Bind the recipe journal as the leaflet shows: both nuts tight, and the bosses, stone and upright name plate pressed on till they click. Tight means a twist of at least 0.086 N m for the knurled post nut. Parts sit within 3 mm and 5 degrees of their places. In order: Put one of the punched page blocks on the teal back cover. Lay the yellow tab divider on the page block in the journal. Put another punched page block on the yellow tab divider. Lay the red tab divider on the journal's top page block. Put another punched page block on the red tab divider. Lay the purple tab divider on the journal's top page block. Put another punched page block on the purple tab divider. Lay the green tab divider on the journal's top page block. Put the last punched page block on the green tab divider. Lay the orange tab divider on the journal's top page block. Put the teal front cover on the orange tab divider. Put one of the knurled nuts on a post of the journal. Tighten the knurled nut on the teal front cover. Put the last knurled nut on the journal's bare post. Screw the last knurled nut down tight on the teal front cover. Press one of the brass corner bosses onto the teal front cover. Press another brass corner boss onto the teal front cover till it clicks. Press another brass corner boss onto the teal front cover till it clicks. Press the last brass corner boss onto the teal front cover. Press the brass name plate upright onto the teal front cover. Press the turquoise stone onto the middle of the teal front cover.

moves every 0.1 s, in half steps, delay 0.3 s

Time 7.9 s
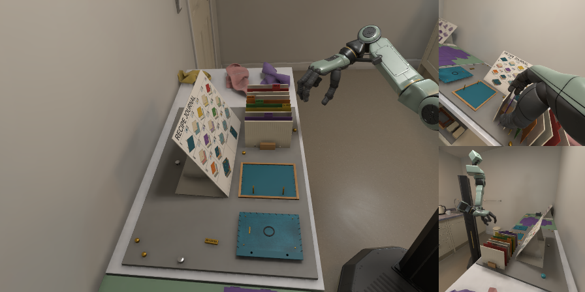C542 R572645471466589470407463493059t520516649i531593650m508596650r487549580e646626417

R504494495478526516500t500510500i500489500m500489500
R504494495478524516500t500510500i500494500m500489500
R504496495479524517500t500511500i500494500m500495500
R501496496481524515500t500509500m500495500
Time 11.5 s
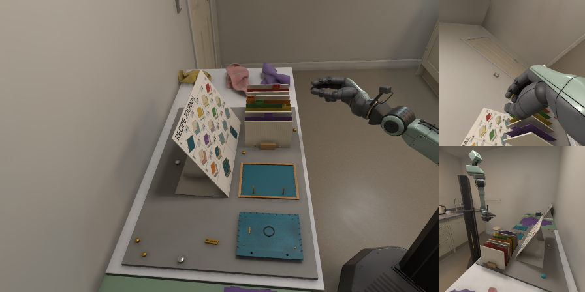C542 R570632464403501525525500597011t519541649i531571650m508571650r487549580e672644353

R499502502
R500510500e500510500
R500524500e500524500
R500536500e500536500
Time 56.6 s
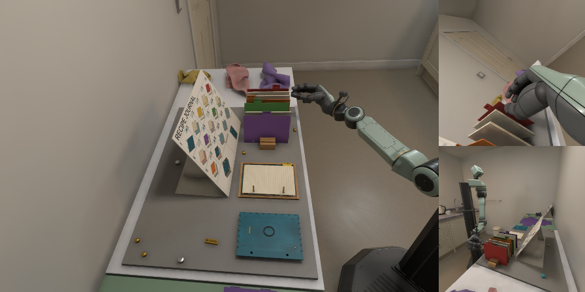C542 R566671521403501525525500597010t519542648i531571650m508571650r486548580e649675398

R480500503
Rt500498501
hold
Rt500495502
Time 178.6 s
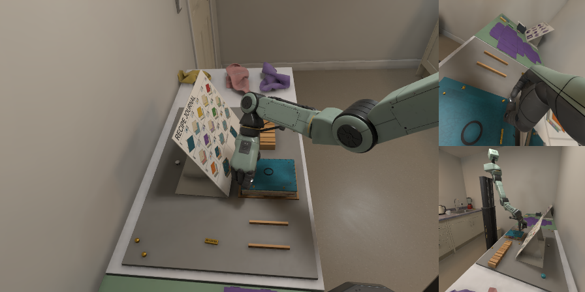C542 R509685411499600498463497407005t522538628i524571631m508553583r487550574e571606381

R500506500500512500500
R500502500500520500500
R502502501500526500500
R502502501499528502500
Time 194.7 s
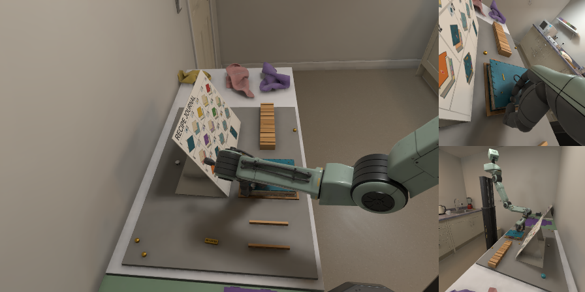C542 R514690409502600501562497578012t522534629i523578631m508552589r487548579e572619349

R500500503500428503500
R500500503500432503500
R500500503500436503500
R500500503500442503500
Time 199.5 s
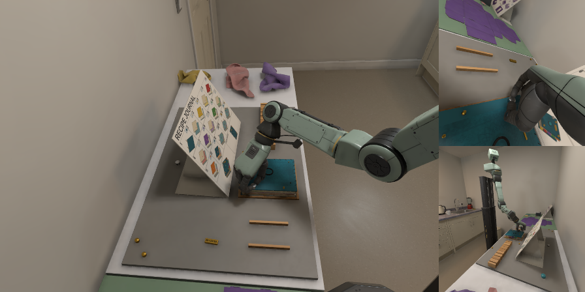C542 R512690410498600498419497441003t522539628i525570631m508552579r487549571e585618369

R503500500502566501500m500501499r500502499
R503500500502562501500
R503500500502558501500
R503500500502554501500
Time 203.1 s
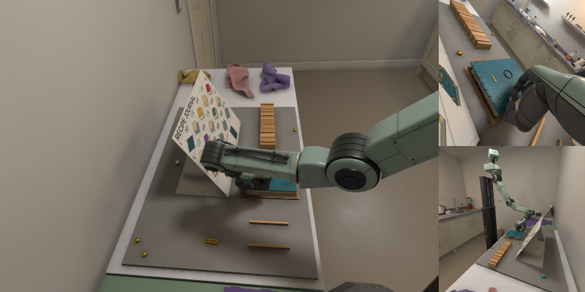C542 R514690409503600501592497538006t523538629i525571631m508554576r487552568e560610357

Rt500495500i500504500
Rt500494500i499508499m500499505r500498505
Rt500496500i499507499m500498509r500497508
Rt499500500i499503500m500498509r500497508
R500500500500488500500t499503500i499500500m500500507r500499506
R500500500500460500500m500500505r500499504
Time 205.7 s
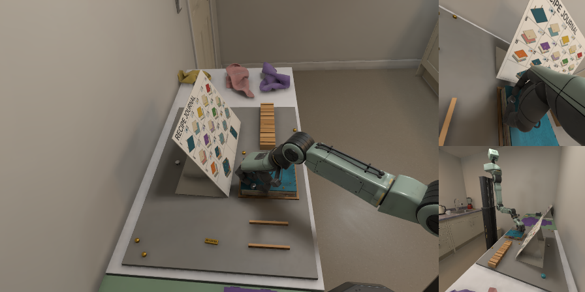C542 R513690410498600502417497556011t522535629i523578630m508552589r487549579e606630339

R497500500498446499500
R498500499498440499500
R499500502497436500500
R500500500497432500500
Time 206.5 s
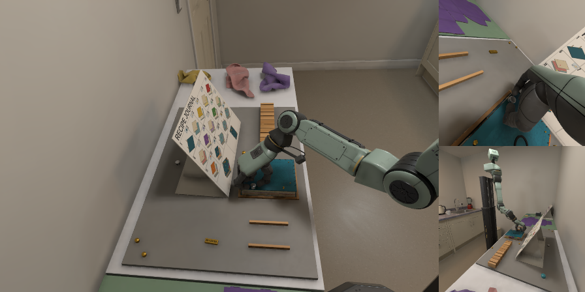C542 R512690410497600499405497470011t522535629i523578630m508552589r487549579e596626356

R498498499500426497500
R500498497498432499500
R501498496498444499500
R500496497500470497500
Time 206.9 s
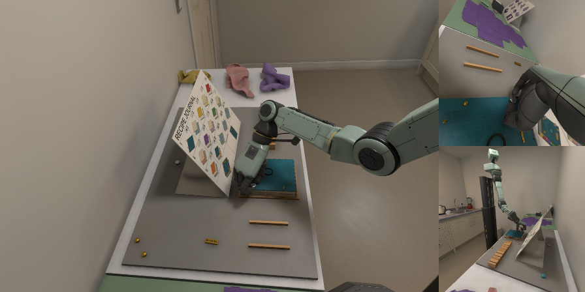C542 R512690410498600498439497421011t522535629i523578630m508552589r487549579e583616372

R500498500
hold
hold
Rt500502500i500498500
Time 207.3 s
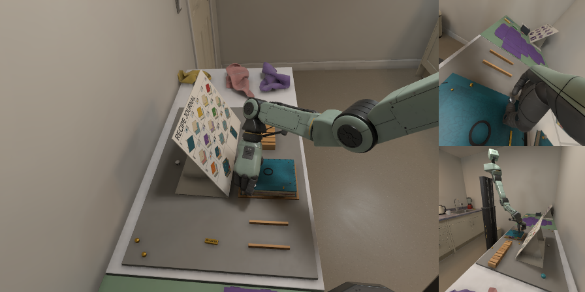C542 R512690409499600497467497406011t522535629i523578630m508552589r487549579e572606381

Rt500504500i500495500
Rt500504500
Rt500503500i501495500
Rt500499500i501495500
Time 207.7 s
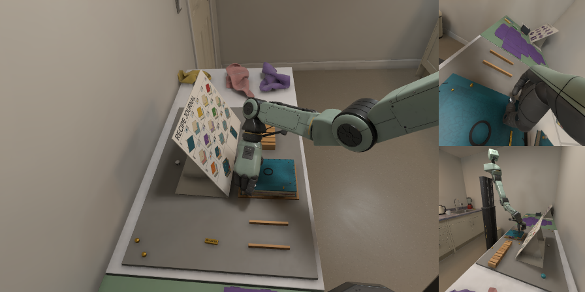C542 R512690410499600497467497406010t522535629i523577630m508552589r487549579e571606381

Rt500497500i501495500
Rt500499499i500499499
Rt500503498i500497498m500500498r500500498
Rt501507497i501494496m500500496r500500496
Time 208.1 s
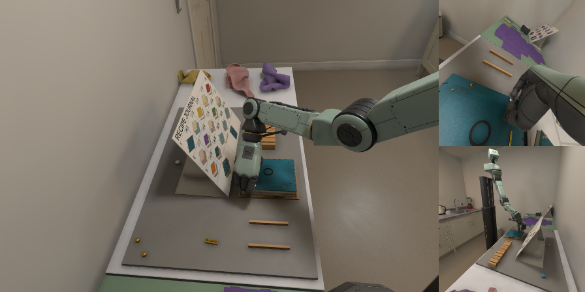C542 R512690410499600497467497406005t522537629i524572631m508552589r487549579e571606381

Rt501508497i501493496
R502500501500510500500t501508498i502492497m500500496r500500497
R502500501500536500500m500500496r500500497
R502500501500558500500m500500496r500500497
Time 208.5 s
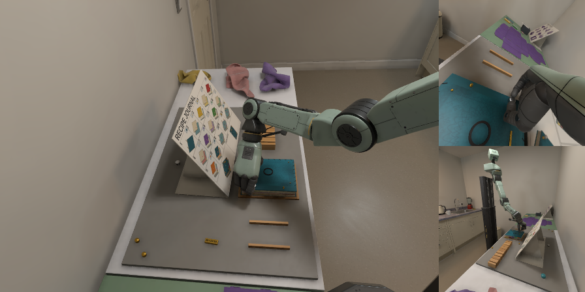C542 R512690409499600497467497406003t522539627i524571630m508552587r487549577e571606381

R503502502500568500500i501492496m500500496r500500497
R503502502502576501500m500500496r500501497
R503502502502580501500
R503502502499580502500m500501497r500501497
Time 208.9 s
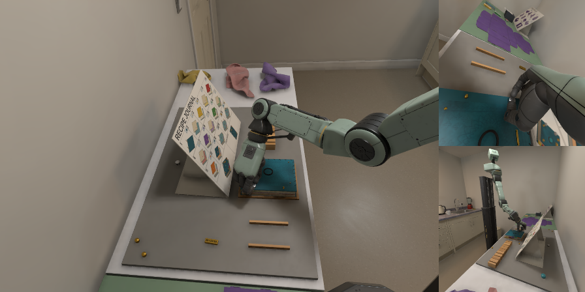C542 R512690410499600498439497420003t522540628i525571631m508552582r487549573e578612376

R503502502500580503500
R504502501502574501500
R503502500502568501500m500501498r500501498
R503502500502564501500
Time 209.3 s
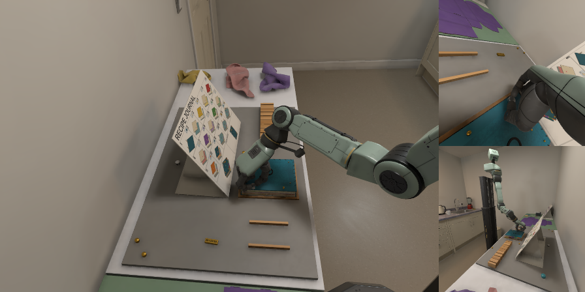C542 R512690410498600498405498468003t522540628i525571630m508553578r487550570e592623361

R503502500502560501500
R503502500500554500500
R503502500500550500500
R503502500502550501500
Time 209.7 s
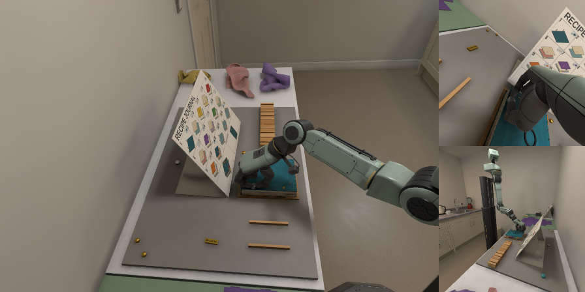C542 R513690410497600500402497519003t522540628i525571630m508554576r487551567e601628347

R501502498502548501500
R501502498500548500500
R501502498500548500500
R501502498501548498500
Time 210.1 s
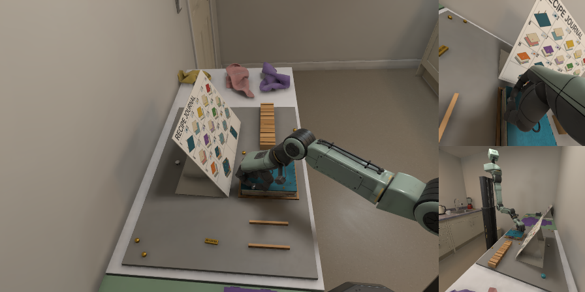C542 R513690411497600501417497555003t522540628i525571630m508554575r487551567e605630340

R501502498501550498500
R501502498500550500500
R501502498500550500500
R501502498500552500500
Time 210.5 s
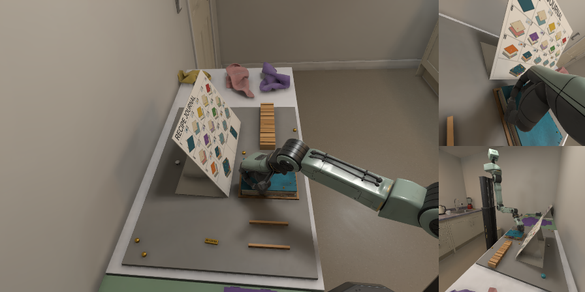C542 R513690410498600502443497582003t522540628i525571630m508554575r487551567e606630338

R501502498500558500500
R501502498498564499500
R500502497498568499500
R500502497500574497500
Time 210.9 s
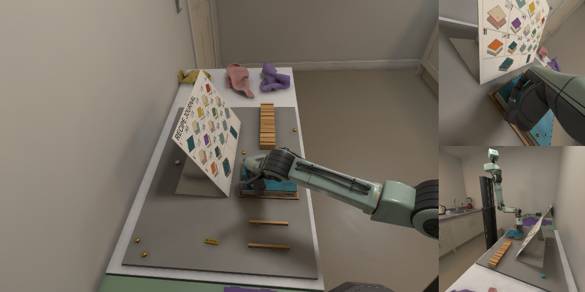C542 R514690410499600503479497598003t522540628i525571630m508554575r487551567e601629338

R500502497500580497500
R498502496498584499500
R498502496498584499500
R498502496498580499500
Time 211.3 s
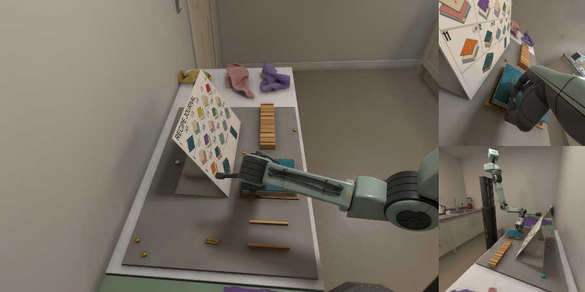C542 R514690410501600503533497594004t522539628i525570630m508554575r487551567e588626343

R497502498497576500500
R498500499497562500500
R498500499498532499500
hold
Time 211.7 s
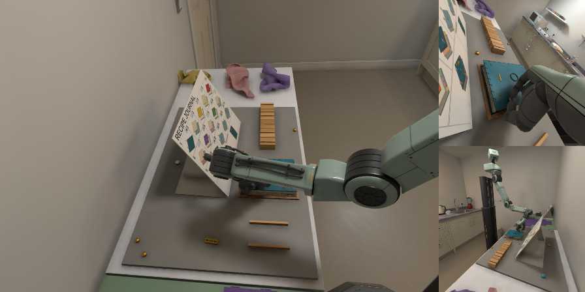C542 R514690409502600503582497557004t521539628i525571630m508554575r487551567e568617351

hold
Rt503506498i501493497r500501500
Rt501502499i500497499
Rt499500500i500501500r500499500
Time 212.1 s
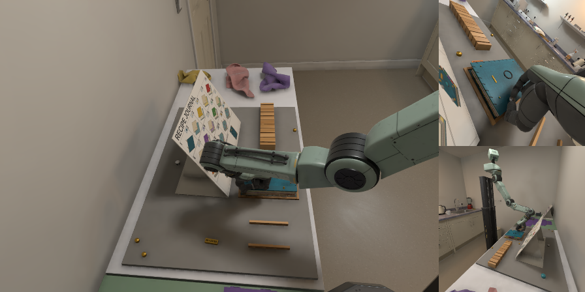C542 R514690409503600502592496538004t521539628i525570630m508554575r487551567e560610357

Rt500499500r500499500
Rt500499500i500501500
Rt500499500i500501500
Rt500497500i500502500
Rt500495500i499505499
hold
R500500500t500499500i499504500m500499504r500499504
R500500500500498500500t501501501m500498508r500499506
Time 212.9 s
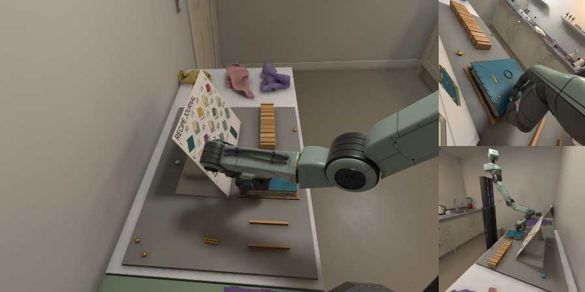C542 R514690409503600501592497538007t521537628i525573631m508554575r487551567e560610357

R500500500500476500500m500498509r500498509
R502500501500446500500m500499508r500499507
R504502501500430500500m500501506r500499506
R504500501500420500500m500501504
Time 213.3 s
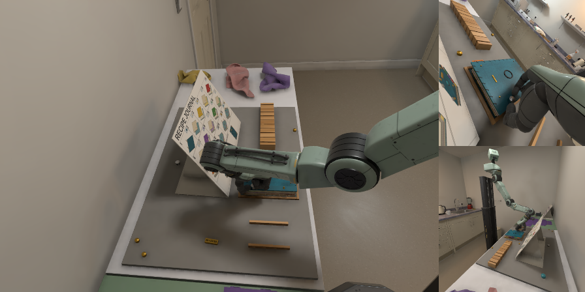C542 R513690409503600501592497539012t521534628i524578630m508553579r487550571e560610357

R503500502502416501500m500501503r500500502
R502500504502416501500
R500500503502418501500
R502500501502422501500
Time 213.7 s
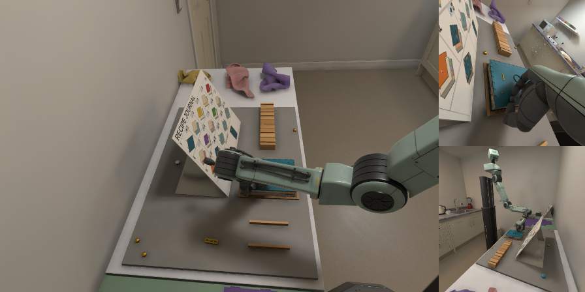C542 R514690409502600501562497578011t522535629i524578630m508552588r487548579e574620348

R502502501500430503500
R500500503500434503500
R500500503502440501500
R500500503502446501500
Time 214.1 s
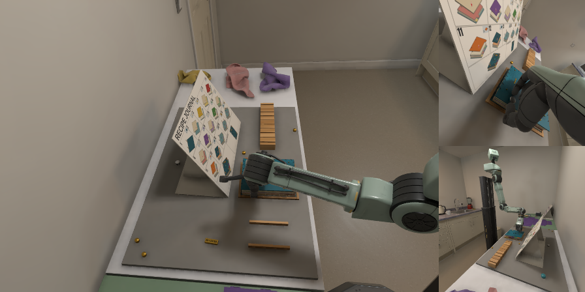C542 R514690410501600502505498600012t522535629i524578630m508553590r487548579e593628341

R499500502500448503500
R500500500500450503500
R500500500500452503500
R499500502499452502500
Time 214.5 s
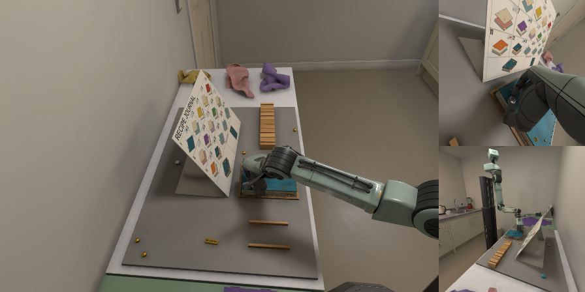C542 R513690410500600503460498592012t522535629i524578630m508553590r487548579e603629338

R500500503499452502500
R499500502499452502500
R499500502500452500500
R499500502500452500500
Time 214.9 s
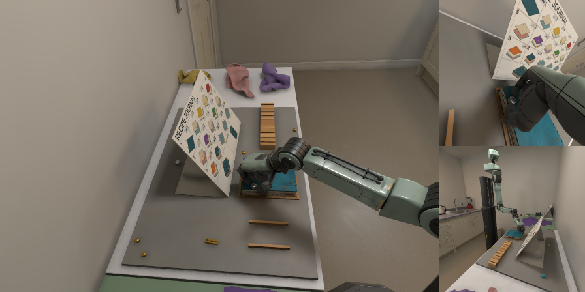C542 R513690410498600502429497570012t522535629i524578630m508553590r487548579e606630338

R500500500500450500500
R498500499498448499500
R497500500498444499500
R499500502499440502500
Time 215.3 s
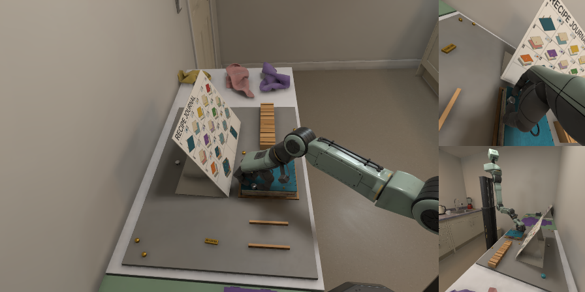C542 R513690411497600502408497539012t522535629i524578630m508553590r487548579e605629342

R499500502497434500500
R498500499498428499500
R498500499498424499500
R498500499498420499500
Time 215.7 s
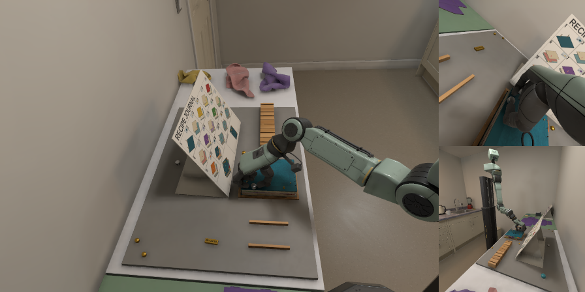C542 R512690410497600501400497497012t522535629i524578630m508553590r487548579e599627350

R498500499500418497500
R498500499500424497500
R500498497500430497500
R500498497500436497500
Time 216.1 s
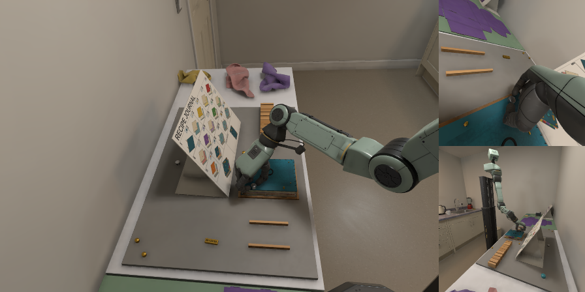C542 R512690410497600499418497443012t522535629i524578630m508553590r487548579e588620366

R500498497498458499500
R501498498498484499500
R501498498500496497500
hold
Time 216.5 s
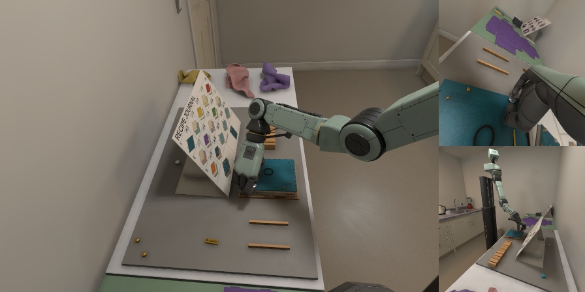C542 R512690410498600498460497408012t522535629i524578630m508553590r487548579e574608379

hold
hold
hold
Rt500503500i500498501
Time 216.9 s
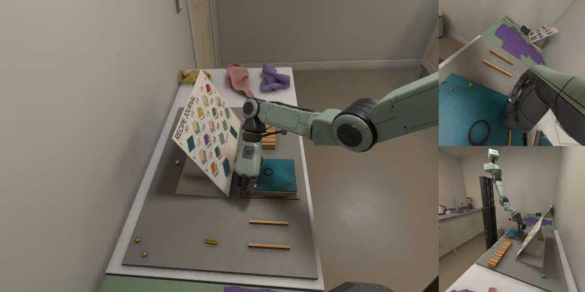C542 R512690410499600497467497406012t522535629i524578630m508553590r487548579e571606381

R501500498t500505500i500495501
Ri500495500
Ri500494500
Rt501497500i501494500
